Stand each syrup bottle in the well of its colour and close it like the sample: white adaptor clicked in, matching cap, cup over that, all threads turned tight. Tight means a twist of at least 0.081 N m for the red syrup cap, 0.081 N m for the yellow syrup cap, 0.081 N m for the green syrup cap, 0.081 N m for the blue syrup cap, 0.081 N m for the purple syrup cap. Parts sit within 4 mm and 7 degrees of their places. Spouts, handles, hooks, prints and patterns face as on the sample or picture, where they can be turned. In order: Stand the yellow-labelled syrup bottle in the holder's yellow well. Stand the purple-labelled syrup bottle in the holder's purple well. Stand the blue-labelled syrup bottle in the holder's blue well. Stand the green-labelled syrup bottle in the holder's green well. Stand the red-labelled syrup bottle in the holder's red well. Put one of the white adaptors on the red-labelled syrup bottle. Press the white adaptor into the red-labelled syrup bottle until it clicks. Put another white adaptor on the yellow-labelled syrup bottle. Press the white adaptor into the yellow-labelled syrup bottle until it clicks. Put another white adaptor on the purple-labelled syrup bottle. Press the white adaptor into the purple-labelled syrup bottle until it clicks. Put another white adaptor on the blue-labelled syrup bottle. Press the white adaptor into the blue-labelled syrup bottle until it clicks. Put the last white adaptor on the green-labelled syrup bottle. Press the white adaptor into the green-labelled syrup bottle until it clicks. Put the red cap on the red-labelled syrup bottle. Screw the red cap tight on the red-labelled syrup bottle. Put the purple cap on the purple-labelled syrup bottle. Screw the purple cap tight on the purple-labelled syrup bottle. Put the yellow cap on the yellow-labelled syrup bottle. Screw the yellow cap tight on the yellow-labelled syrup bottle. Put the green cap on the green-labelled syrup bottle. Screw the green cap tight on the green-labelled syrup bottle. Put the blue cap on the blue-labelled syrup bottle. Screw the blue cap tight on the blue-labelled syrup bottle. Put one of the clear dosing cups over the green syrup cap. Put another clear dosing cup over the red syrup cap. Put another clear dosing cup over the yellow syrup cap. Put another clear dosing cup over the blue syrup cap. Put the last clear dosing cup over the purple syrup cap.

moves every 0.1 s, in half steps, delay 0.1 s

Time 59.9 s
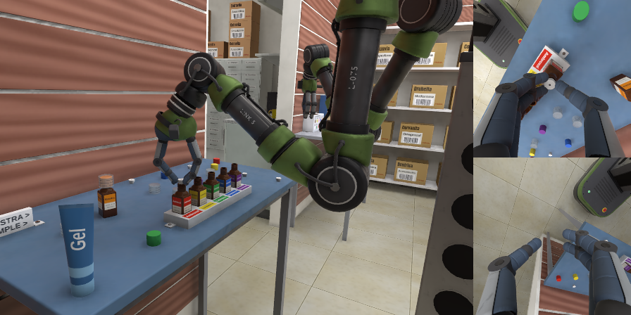C512 R573522572500600493504493400033t500475646i512524646m488524646e603529508 L470549422507600500400507496010t500513644i512486646m488487646e549538391

Lt500506501i500494501m500493501
Lt500506501
L502496498i500498500m500497500
L502482498
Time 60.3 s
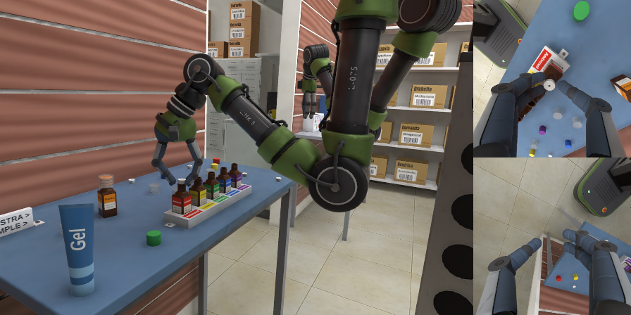C512 R573522572500600493504493400033t500475646i512524646m488524646e603529508 L470550422508600500400508496019t500518644i512481646m488482647e550538391

L502470498
L512466499
L522472500
L532484500
